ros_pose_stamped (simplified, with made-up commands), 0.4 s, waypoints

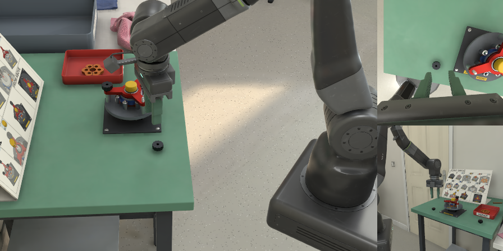R 464 130 941, 0 0 -100, 81 -59 0, 34. Base. Camera -81 912 1705, 38 -66 -64, -85 -52 3
pose: {position: {x: 0.4639, y: 0.1298, z: 0.9409}, orientation: {x: 0.891, y: 0.453, z: 0.003, w: 0.000}}
gripper: {position: 0.0343}
base: {forward: 0.0000, left: 0.0000, turn_left: 0.000}

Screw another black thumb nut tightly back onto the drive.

pose: {position: {x: 0.4507, y: 0.1330, z: 0.8961}, orientation: {x: 0.607, y: 0.795, z: 0.001, w: -0.001}}
